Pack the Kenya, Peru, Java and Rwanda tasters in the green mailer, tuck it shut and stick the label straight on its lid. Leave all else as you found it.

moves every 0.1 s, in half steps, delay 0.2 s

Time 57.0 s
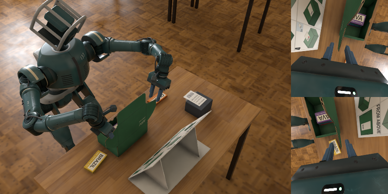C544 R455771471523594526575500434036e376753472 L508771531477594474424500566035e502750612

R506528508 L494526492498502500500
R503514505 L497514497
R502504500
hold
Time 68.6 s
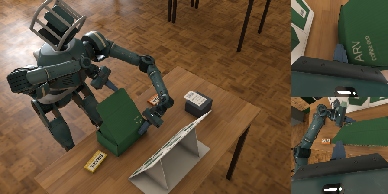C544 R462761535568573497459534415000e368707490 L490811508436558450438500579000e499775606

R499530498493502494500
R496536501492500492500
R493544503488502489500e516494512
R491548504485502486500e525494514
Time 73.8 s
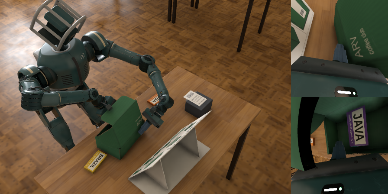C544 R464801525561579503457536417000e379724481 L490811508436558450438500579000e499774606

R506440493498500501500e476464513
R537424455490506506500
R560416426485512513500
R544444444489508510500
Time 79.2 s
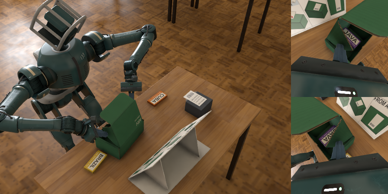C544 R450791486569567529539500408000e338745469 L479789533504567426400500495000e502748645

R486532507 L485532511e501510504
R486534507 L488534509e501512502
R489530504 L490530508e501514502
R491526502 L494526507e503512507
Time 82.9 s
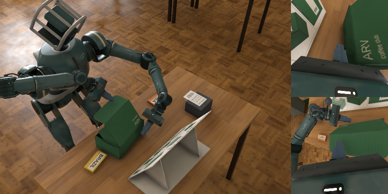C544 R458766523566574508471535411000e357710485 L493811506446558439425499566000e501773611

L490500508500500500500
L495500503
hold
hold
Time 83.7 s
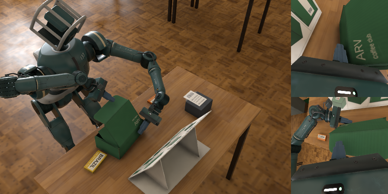C544 R458767523566574508472535411000e357710485 L489811508445557440426500567000e501774614

R489540512e511494507
R490544506e512500503
R493546503e517506498
R498546501e520512492
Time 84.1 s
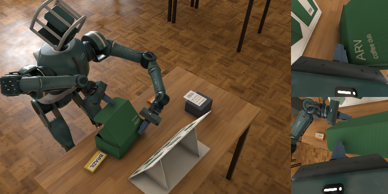C544 R457775526567574507471534411000e360709487 L489811508445557440426500567000e501774614

R502544499e523516491
R505540497e521518490
R505534495e519518490
R508528494501500502500e516516491
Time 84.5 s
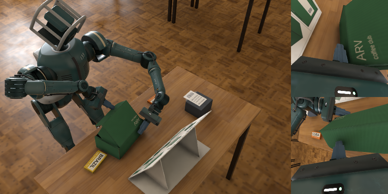C544 R457786526567574507471534411000e364711485 L489811508445557440426500567000e501774614

R510526494503500503500e515512495
R505526497503502505500
R500526500503502505500
R496530501503500505500
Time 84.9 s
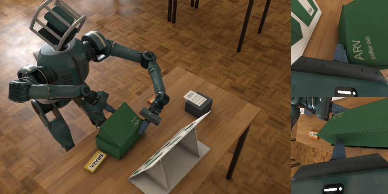C544 R458792526566575508471536411000e368714484 L489811508445557440426500567000e501774614

R493532503504500507500
R493530504
R493526504503500505500
R493520504
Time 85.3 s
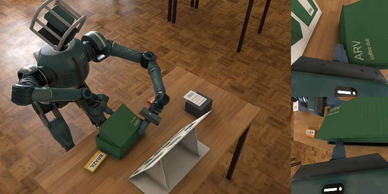C544 R457798526562578510469537412000e370717482 L489811508445557439426500567000e501774614

R495514503
R493504504e502500500
R488498507e495492503
R483484510
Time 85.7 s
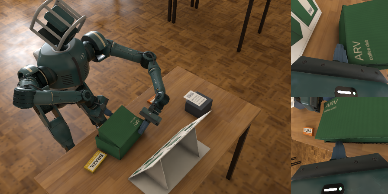C544 R455802528561578511468537413000e372720481 L489811508445557440426500567000e501774614

R483470510
R490454506
R506440493498502501500
R542424459488508506500e490470518
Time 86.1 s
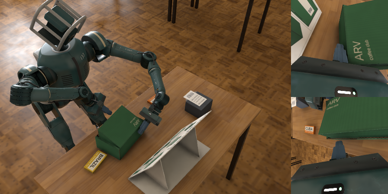C544 R452797530561578511468537413000e369718482 L489811508445557440426500567000e501774614

R569418434481512512500e512482517
R550446452e518490512
R518480486
hold
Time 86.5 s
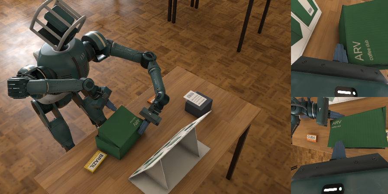C544 R461781520557582501461528412000e367711486 L489811508445557440426500567000e501774614

hold
hold
hold
R510518494
R519536490 L504498501
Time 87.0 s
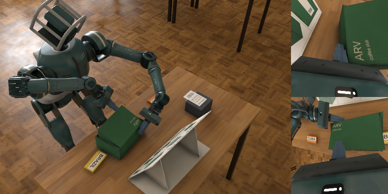C544 R462780520557582500461527412000e368711486 L489811508445557440426500567000e501774614

R512544494 L518488502
R498542501 L532472505
R490540508 L526454504500500498500
R488542509 L516442504501500496500
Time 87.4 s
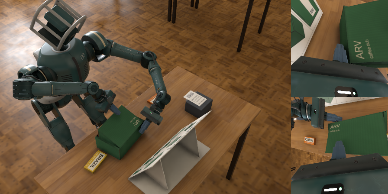C544 R464786518557582500461527412000e372713486 L491810508445557440426500567000e501773614

R488542507e514506503 L517424508504498491500
R490542506 L525412516508496485500
R493540504 L537414535512494476500
R495536503 L549430554514492466538
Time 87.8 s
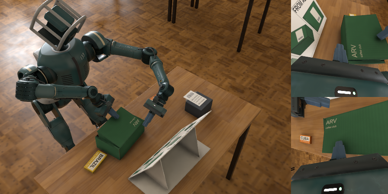C544 R462796520557582500461527412000e374715486 L496795510448561440425502567000e503767614

R498528501 L555464574515488460500
R500520502 L558498587516486458500e502458581
R500512500 L560526594514486458500e498474588
L558540594511486460500e494490587
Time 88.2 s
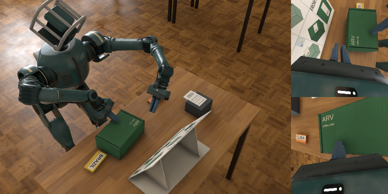C544 R461803520557582500461527412000e377719484 L507784523471578444423516561014e504753624

R500498500 L557548591507484461500e490502588
R500488500 L557548591505484462500e486508587
R500470500 L555544591503484462500e480510586
R499454498500500500540 L557542589501486461500
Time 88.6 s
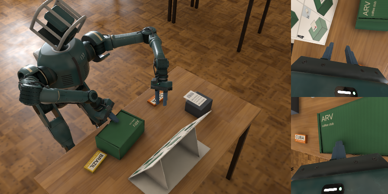C544 R461803520557582500461527412000e378719484 L520792543504585448423536553038e503750643

R491452486500500500540 L561534590497488460500
R484456472500500500540e453480497 L564526589495488460500
R475450457500500502538 L566516589491490457500
R468440445 L565506583490494457500
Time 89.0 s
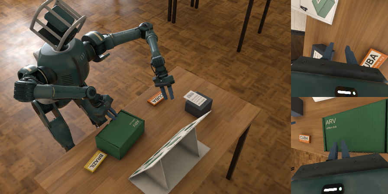C544 R460794518557582500461527412017e373715485 L533801563534579449432558545038e498754661

R461436438497500503500 L558494571489498460500
R458438433 L547488556489500467500
R457444430497500503500 L539490546493500476500
R454450426497500505500 L527496533498500483500
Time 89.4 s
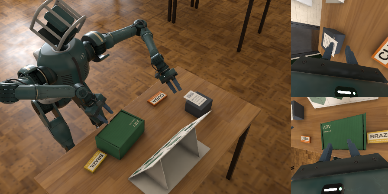C544 R452781506556583499461526412050e357714482 L547801579558561445451579537038e489759678

R448462422494502507500e432522492 L516500518
R445476419494502507500e437534489
R441496419494502507500e440550486
R439514416492504506500
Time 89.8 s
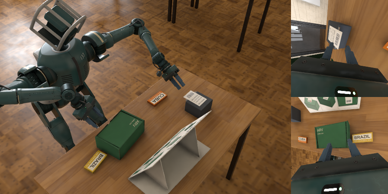C544 R442772492553585497460523411050e340719479 L552800585564553444460585535038e484760683

R440530420491504504500
R441540425489506504500e448562492
R443546427489506504500e452564495
R443544427487508501500e451566501
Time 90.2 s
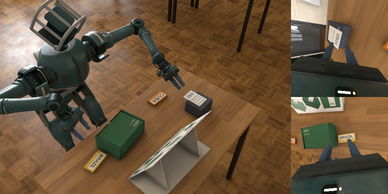C544 R427776473549587491457516411050e327731477 L552800585564553444460585535038e484760683

R448532432484508498500
R453518436482508498500
R460500443482508496500
R470488454485508494500
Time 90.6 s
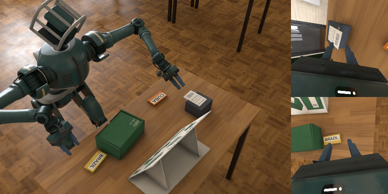C544 R415784458548585480452506413050e316744477 L552800585564553444460585535038e484760683

R484488474
R496494491496502499500
L500500500
hold
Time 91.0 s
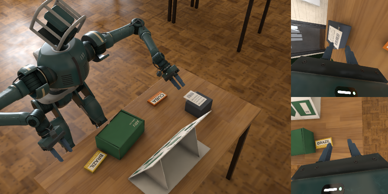C544 R409783450549582471448501415050e310750480 L552800585564553444460585535038e484760683

hold
hold
L513510489
L526520477500498500500
R500502500 L531522472
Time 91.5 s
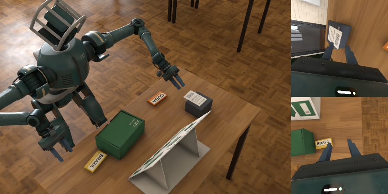C544 R409783450549582470448500415050e310750480 L552800585564553444460585535038e484760683

L529516474
L525510479
L520506484
L511502490
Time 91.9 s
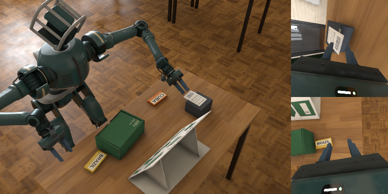C544 R409783450549582470448500415050e310750480 L559805579564553445459585534038e490760676

L503500497
hold
L500500502500498500462
hold
L500500500
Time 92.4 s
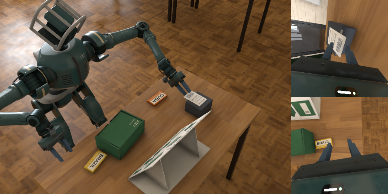C544 R409783450549582470448500415050e310750480 L560805577564553445459585534038e492760673

hold
hold
hold
hold
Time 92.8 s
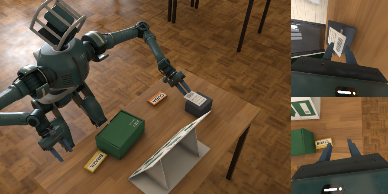C544 R409783450549582470448500415050e310750480 L561805578565553445459585534031e492760673

hold
hold
hold
hold
